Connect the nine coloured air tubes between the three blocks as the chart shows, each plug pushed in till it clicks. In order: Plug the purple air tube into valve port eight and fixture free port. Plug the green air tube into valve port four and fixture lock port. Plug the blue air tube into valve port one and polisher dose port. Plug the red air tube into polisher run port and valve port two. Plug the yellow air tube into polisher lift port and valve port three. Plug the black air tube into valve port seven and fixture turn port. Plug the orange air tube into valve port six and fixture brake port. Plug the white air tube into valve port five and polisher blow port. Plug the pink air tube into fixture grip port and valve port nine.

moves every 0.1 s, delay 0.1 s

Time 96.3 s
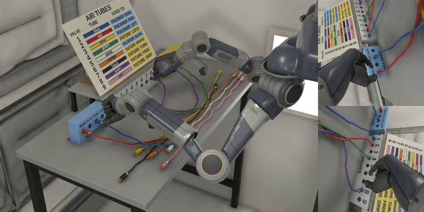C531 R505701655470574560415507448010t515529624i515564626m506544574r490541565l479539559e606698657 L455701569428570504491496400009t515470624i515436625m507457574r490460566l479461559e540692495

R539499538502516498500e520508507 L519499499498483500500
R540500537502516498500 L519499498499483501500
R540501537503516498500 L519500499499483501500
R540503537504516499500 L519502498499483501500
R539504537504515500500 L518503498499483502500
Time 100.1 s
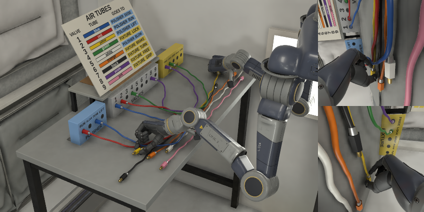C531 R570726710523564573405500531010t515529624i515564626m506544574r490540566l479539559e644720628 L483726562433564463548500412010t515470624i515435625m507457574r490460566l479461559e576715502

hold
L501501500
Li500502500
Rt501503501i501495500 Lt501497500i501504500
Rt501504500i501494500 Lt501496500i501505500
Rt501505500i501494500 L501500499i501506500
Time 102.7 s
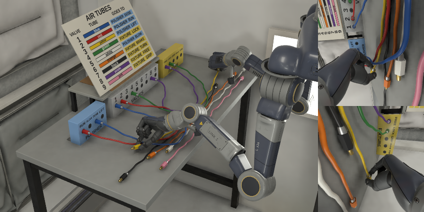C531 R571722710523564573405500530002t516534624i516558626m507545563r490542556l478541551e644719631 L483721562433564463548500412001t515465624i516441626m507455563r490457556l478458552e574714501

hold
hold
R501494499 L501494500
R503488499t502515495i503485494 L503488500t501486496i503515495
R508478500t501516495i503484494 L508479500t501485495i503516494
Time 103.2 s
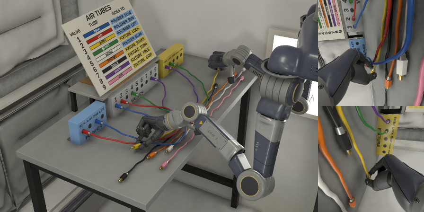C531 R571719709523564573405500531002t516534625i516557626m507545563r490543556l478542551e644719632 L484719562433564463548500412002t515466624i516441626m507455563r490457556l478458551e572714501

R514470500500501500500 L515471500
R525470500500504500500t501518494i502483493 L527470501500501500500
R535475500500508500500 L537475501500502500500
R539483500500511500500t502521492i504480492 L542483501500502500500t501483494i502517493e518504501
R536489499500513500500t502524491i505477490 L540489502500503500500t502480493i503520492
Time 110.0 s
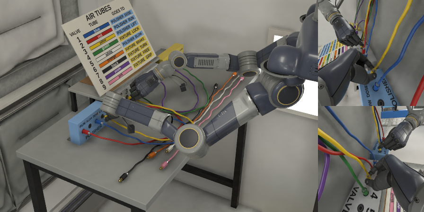C531 R475715634436568536451501413002t516534625i516557626m507545563r490543556l478542551e593689654 L454715598445573541440500420002t515466625i517443625m507455563r490456555l478458550e526683514

Lt503476490i503521491
Lt503473489i503524489
Lt503470487i506528486
Rt500518494i503483494 Lt502469486i506530485
Rt500520493i503482493 Li505530484
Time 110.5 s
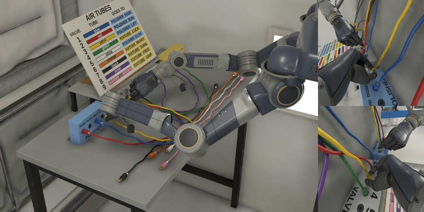C531 R475715634436568536451501413002t516534624i516557626m507545563r490543556l478542551e593689654 L454715598445573541440500420001t517465624i517443626m507455563r490456555l478458550e526683514

Rt500516495i502485495
Rt501518494i503483493
Rt502521493i504480492
Rt502523491i505476490
Rt502522492i503479491
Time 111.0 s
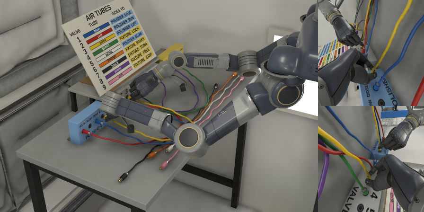C531 R475715634436568536451501413002t516534624i517557626m507545563r490543556l478542551e593689654 L454715598445573541440500420001t517465624i516443625m507455563r490456555l478458550e526683514

Rt501517494i500483493
Rt502520493i504480492
Rt502516495i503484494
L501499501500499500500
L504499500500498500500
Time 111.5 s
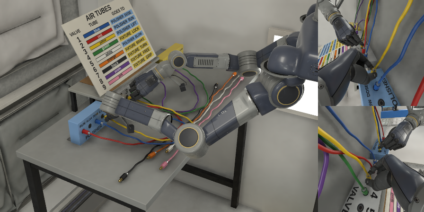C531 R474715634436568536451501413002t516534624i518557626m507545563r490543556l478542551e593689654 L454715598445573541440500420001t517465625i516443625m507455563r490456555l478458550e526683514

L505499499499497500500
Rt501518494i502483493 L505499498499495499500t501473488i505526488e501500493
Rt502521493i503480492 L504499498499495498500t500481493i503518493
Rt503524491i504477490 Lt501485495i503514495
Rt502521492i503479491 Li503515494
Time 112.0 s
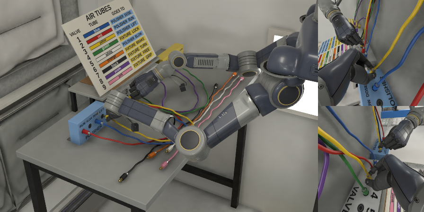C531 R474715634436568536451501413002t516534624i516557626m507545563r490543556l478542551e593689654 L455715597444574536446500416000t514464624i516443626m507455563r490456555l478458550e527684511

Rt501516495i501484494 L502499500
Rt501518494i501482493
Rt502518494
Rt503520493i501480492
Rt504522492i503478491 Lt504485495
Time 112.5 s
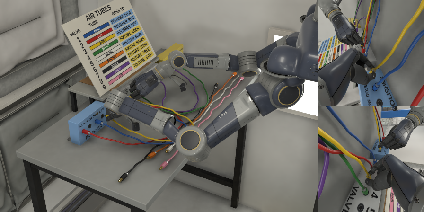C531 R475715634436568536451501413002t515534624i516557626m507545563r490543556l478542551e593689654 L455715597444575536446500416001t513465624i517443626m507455563r490456555l478458550e527684511

Rt503519493i503481493
Rt503518493i502482493
Rt502517494
Rt503520493i504480492
Rt503516495i503484494
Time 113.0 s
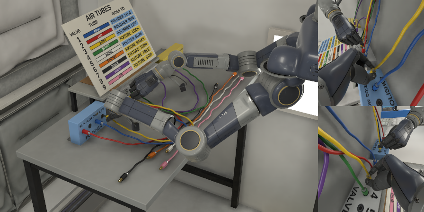C531 R474715634436568536451501413002t516534624i516557626m507545563r490543556l478542551e593689654 L455715597444575536446500416002t514465624i517442626m507455563r490456555l478458550e527684511

hold
hold
hold
hold
L501499502500495499500t503485495
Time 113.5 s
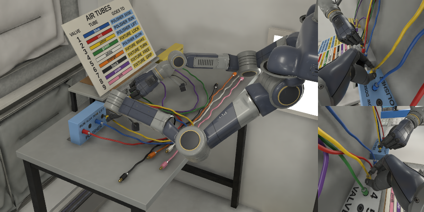C531 R474715634436568536451501413002t516534625i516557626m507545563r490543556l478542551e593689654 L455715597444575536446500416002t515465624i517442626m507455563r490456555l478458550e527684511

L501499502499491498500
L501499502498490498500
L500498502499490498500
L500498503
L499499502500498500500
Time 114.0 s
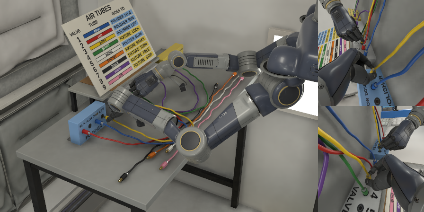C531 R474715634436568536451501413002t516534625i516557626m507545563r490543556l478542551e593689654 L455715597442577526459500409002t515465624i517442626m507455563r490456555l478458550e527684510

L497499503
L496499503
L498499502
hold
Lt502484495i501516494
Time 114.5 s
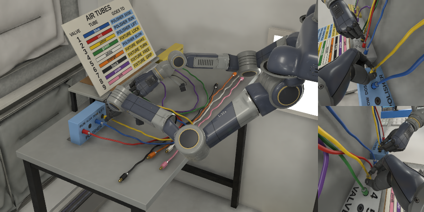C531 R474715634436568536451501413002t516534625i516557626m507545563r490543556l478542551e593689654 L453715598442577525461500408001t516465624i517442626m507455563r490456555l478458550e526683511

Lt502485495i501515494
L500499501t502482494i502518493
R499499501500501502500 L497499501499501500500t503479492i504521491
R497499502501501503500 L494498502499502500500t503476490i505524489
R494499505t502518494i502484494 L492498503t503473489i505526488
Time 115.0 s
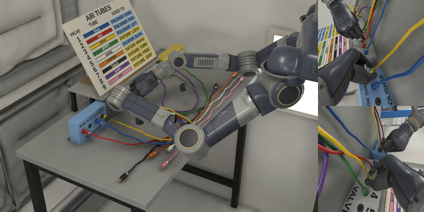C531 R474715634436567537451500413002t516534625i516557626m507545563r490543556l478542551e593689654 L453715599442577525460500408002t516465624i516442626m507455563r490456555l478458550e526683512

R492499506t502521492i503481492 L490498504t503470487i506529486
R491498507t502524490i504478490 L489498504t502469486i506530485
R491499507t500527489i504475489e494491500 L488498504
R492499507t500530487i505472487
R494499506t498532485i506470485
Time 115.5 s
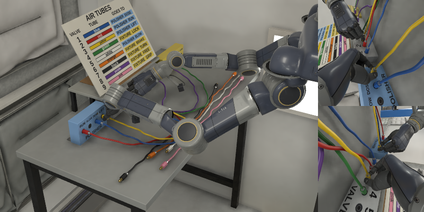C531 R472715635435567537451500413001t521534624i516557626m507545563r490543556l478542551e591686653 L450715600443578526458500409001t519466625i516443625m507455563r490456555l478458550e524680517

R499501503 L497500500
R503501500t497531486 L502500498t499469485
R504501499 L503500498
hold
R501500501 L500499500
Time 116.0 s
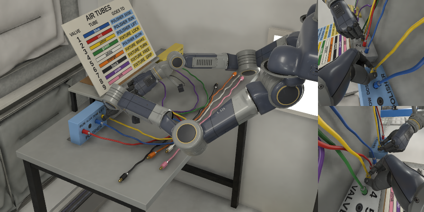C531 R472715635435566537450500413001t519535624i516557626m507545563r490543556l478542551e592688654 L451715600443578526458500409001t517465624i516443625m507455563r490456555l478458550e524681515

R499500502 L498499501
Rt498528487i505472486
Rt498531486i506469484
hold
Lt500469486
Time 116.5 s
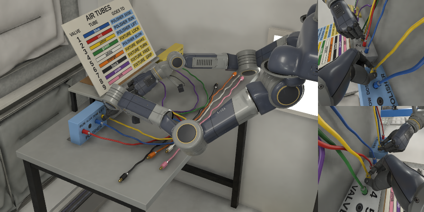C531 R472715635435566537450500413001t518535624i516557626m507545563r490543556l478542551e592688654 L451715600443578526458500409001t517465624i516443625m507455563r490456555l478458550e524681515

R501500500
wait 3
R500499501t498527488i505473487
Rt499512496i502488496
Rt500499500i500501500
R501499500t500498500i500502500 Lt499469486i506530484
R502500500501501501500t500497500i500503500
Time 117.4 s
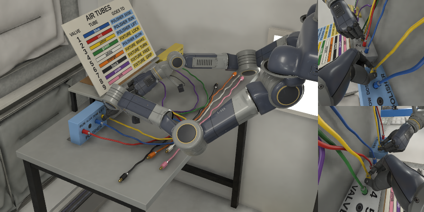C531 R472715635435566537450500413003t518534624i516558626m507545563r490543556l478542551e592688654 L451715600443578526458500409001t517465624i516443625m507455563r490456555l478458550e524681515

R502500500501501502500t500497500i500503500
Rt498495500i499506499m500498503r500498504l500498503
R502500500500500501500t498498500i499504499m500499503l500499503
Rm500499507r500498507l500499503
Rt499501500r500500504l501498504
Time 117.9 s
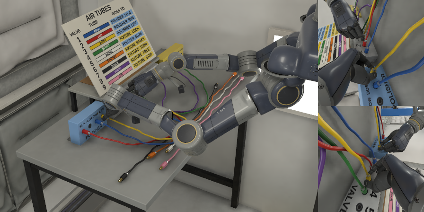C531 R473715635434564539450500414010t517528625i515564625m507544565r490542558l478541553e593689654 L451715600443578526458500409001t517465624i516443625m507455563r490456555l478458550e524681515

Rt499501500r500500504
Ri500499500m500500502l501499503
R500499501m500500502r500500502
R500500501r500500502l500500502
Rm499500502 Lt498469486
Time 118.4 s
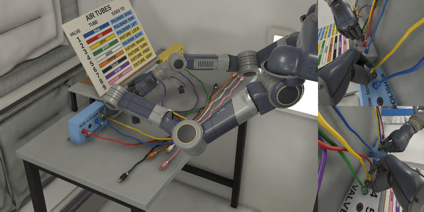C531 R472715635434564539450500414009t516529625i515564625m507543571r490541564l479539557e593689654 L451715600443578526458500409001t517465624i516443625m507455563r490456555l478458550e524681515

Rm499500502r500499501l500500502
Rm500500502r500499501
Rm500500502
Rt499505500i500496500
hold
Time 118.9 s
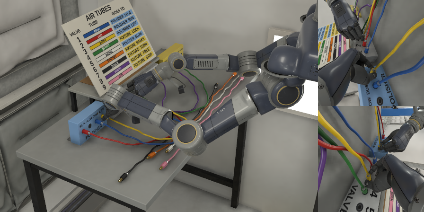C531 R472715635434564539450500414009t516529625i515563625m506543574r490540566l479539560e593689654 L451715600443578526459500409001t516465624i516443625m507455563r490456555l478458550e524681515

Rt500505500i501495500
Rt500501500i500495500
Rt500502500i500499500
Rt501513496i502489496m500500498r500500499l500500499
Rt503525490i504479490m500500497r500500497l501500497
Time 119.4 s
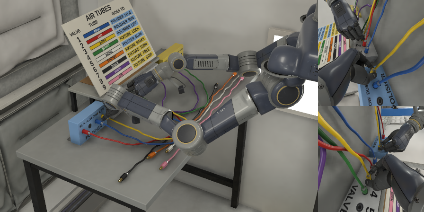C531 R472715635434564539450500414003t515533625i516559626m506543574r490540566l479539559e593689654 L451715600443578526459500409001t516465624i516443625m507455563r490456555l478458550e524681515

Rt504532485i506472485
Rm500500497r500500497
Ri506472486m500500497r500500497l501500498
Rm500500497l500500498
Rm500500497r500500497l500500498
Rm500500497r499500497l500500498
hold
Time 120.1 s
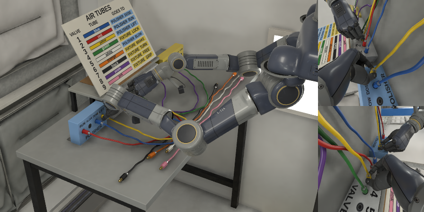C531 R472715635434564539450500414000t515536624i516558625m506544568r490540560l479539554e593689654 L451715600443578526459500409001t516465624i516443625m507455563r490456555l478458550e525681515

Rm500500497r500501497l500501498
R501499499
hold
Rm500501498r499501499l500501499
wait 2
R502499500500499499500m500500499r500502499l500501499
R501499500
R498499502499499499500
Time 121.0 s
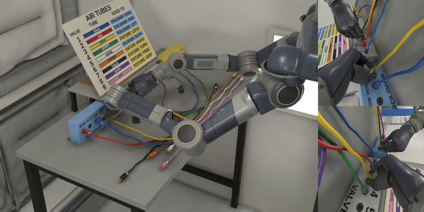C531 R472715635434565538450500413001t515536624i516558625m506545563r490542557l478541552e593688654 L451715600443578526459500409001t516465624i516443625m507455563r490456555l478458550e525681515

R495498504
R492498506
R491498507
R492499507
R494499506
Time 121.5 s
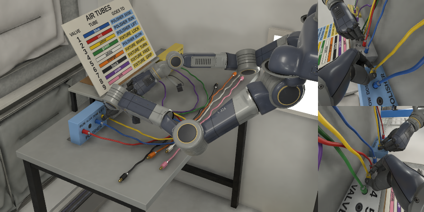C531 R471715636435566537451500413001t518535624i516557625m506545563r490543556l478542551e590686653 L451715600442578526459500409001t515465624i516443625m507455563r490456555l478458550e524681515

R499500503
R503501500
R504501499
R504500499
R501500500 Lt498469486
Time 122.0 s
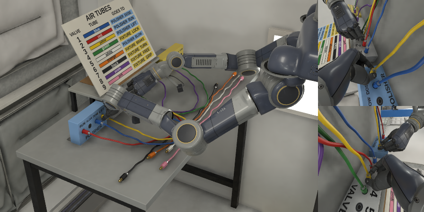C531 R472715636434565537451500413001t517535624i516558625m506545563r490543556l478542551e592688653 L451715600443578526459500409001t515465624i516443625m507455563r490456555l478458550e524681515

R499500500
hold
hold
L501500500500500500500
R500500501t504530486
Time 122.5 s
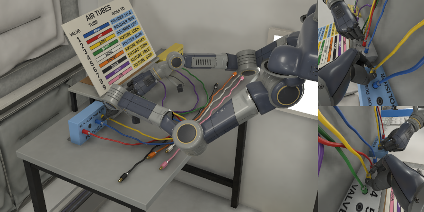C531 R471715636434566537451500413001t517535624i516558625m506545563r490543556l478542551e592687653 L451715600443578526459500409001t515465624i516443625m507455563r490456555l478458550e524681515

hold
L500499501
L501499500
hold
hold
hold
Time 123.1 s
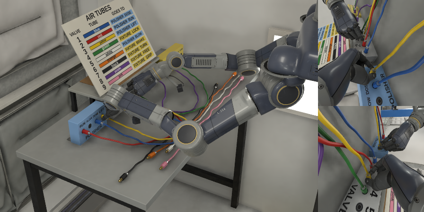C531 R471715636434566537451500413001t517535624i516558625m506545563r490543556l478542551e592687653 L451715600443578526459500409001t514465624i516443625m507455563r490456555l478458550e525682515

Rt503529487i505473487 Lt500470487i506529485
Rt501514495i502487495 Lt500485495i503515494
Rt500499500i500501500 Lt500501500i500499500
Rt500498500i500502500 Lt500502500i500498500
Rt500498500i500503500 Lt499503500i499498500
Rt500497500i499504500 Lt499503500i499497500
Ri499503500 Lt500504500i499495500m500501503r500502502l500502502
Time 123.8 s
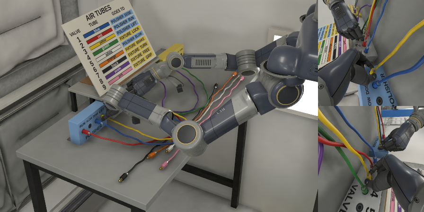C531 R471716636434566537451500413005t517532624i516560625m506545563r490543556l478542551e592687653 L451715600443578526459500409006t514468624i516440626m507455563r490456555l478458550e525682515

Lt501503500m500501504r500501504l500501503
Ri499503500 Lm500503506r500502507l501502506
Lt501500500m499500507r500502505l501502504
Lm499499505r500503504l501503504
R502498499 L501498501m500499503r500502503l500501503
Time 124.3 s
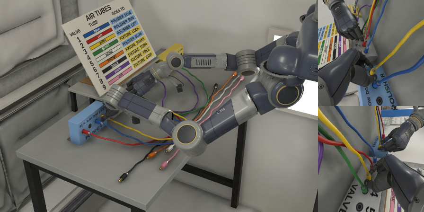C531 R471715636434566537451500413008t517530624i515562624m506545563r490543556l478542551e592687653 L451715600443578526459500409010t514471624i515435626m506457571r490460562l479461556e525682515

R502497499i499503501 L500496501i500501500m500500502r500500502
R504493499 L501491500m500500502r500500502
R508485498 L505484498m500500502l500500501
R513480499500502499500t499499500i500499500m500500502r500500503l500500502 L509479494500498501500m500500502r500500502
R519478501499505497500m500499507r500499504l501498505 L512477489500495501500
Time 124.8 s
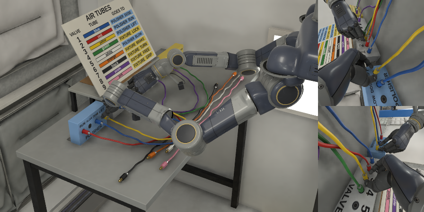C531 R473711635435566537450500413010t517530624i515565625m506545563r490543556l478542551e592687654 L451710599442578526459500409010t515471624i515436626m506457573r490461565l478461559e524680514

R526480507498509495500i500499500m500499505r500496505l500498503 L512481483500491501500
R531485513497513493500t499500500m500498506r500498506l501498505 L511487478500487502500
R533489517497516491500t499500500m500498504r500500504l500500503 L511492475499484502500e513504475
R535492518498517491500m500499504r500501504 L512494474499483502500
R536494519499517492500r500500502l500500502 L511495473499482502500
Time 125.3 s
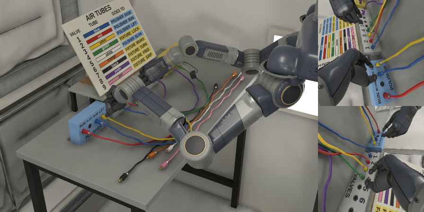C531 R489703641452574546433503426008t515529624i515564626m507542571r490541564l478540557e598689659 L456703587436576511481498402010t515471624i515436626m507457574r490460566l478461559e529682501

R537495520500518492500l501499502 L511496472499481502500
R537496520501518493500m500501501r500499501 L511497472499481503500
R538497520502518494500m500501501 L511497472499481503500
R538498520502518494500 L511498471499481502500
R538499521503518495500m499501501e511504505 L511499471498481502500
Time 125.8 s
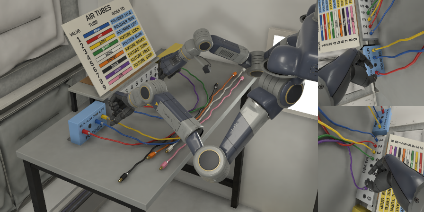C531 R513701652481578559412513455009t515529624i515564626m507543573r490540566l479539559e605693662 L461701568433572484520497402010t515471624i515436626m507457574r490460566l478461559e540689491

R539501520504518497500e513506505 L511500471498481502500
R539502520505518498500 L510501471499481503500
R539503520505518499500m500500501 L510502471499481503500
R538505520506518500500 L510503471498481502500
R538507520506518502500 L510505471498481502500
